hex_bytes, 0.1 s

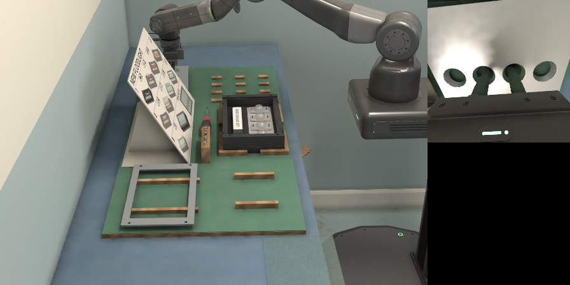R -169 901 2074, 0 100 0, -4 0 100, 34. Base. Camera 932, -1 49 87, 100 3 0

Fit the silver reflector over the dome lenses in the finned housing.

7FF80080F800800800B0B800800800
